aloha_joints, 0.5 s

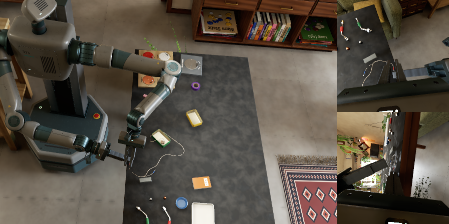R joints 55 -20 -89 64 -124 12 89, 471 524 19, 8 97 -24, -2 -24 -97, 1. L joints -41 83 37 123 -111 62 27, 510 527 58, 50 -4 -87, -9 -100 0, 15. Torso joints 563. Camera 1326 644 1734, -57 2 -82, -11 99 11
[-0.723, 1.452, 0.640, 2.147, -1.930, 1.076, 0.473, 0.12, 0.967, -0.354, -1.552, 1.123, -2.170, 0.203, 1.562, 0.00, 0.563]

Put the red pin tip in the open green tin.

[-0.738, 1.438, 0.606, 2.145, -1.965, 1.038, 0.476, 0.10, 0.968, -0.355, -1.554, 1.122, -2.169, 0.202, 1.562, 0.00, 0.563]
